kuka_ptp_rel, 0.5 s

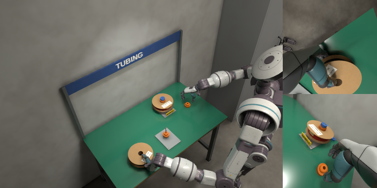R joints 38 52 -49 119 22 -71 58, 596 -221 94, 1 0 -100, 100 -2 1, 69, tips 22 13 153, 33 103 154, 9 103 154. L joints 14 28 16 96 44 -80 146, 651 504 60, 85 -37 -38, 35 -14 92, 61, tips 22 -17 153, 34 -100 154, 9 -98 154. Torso joints 551. Base. Camera 90 1299 1746, 40 -59 -70, -86 -50 -7

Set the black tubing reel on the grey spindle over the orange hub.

R: PTP_REL {A1 -0.17, A2 -0.16, A3 -0.08, A4 -0.52, A5 0.13, A6 0.31, A7 -0.21}
R: GRIP(69.6)
L: PTP_REL {A1 0.02, A2 -0.02, A3 -0.01, A4 -0.04, A5 -0.04, A6 0.09, A7 -0.03}
L: GRIP(58.8)
L: SET_thumb({thumb_x 0.0, thumb_y -3.3, thumb_z 0.0})
L: SET_middle({middle_x -0.6, middle_y 3.3, middle_z -0.5})
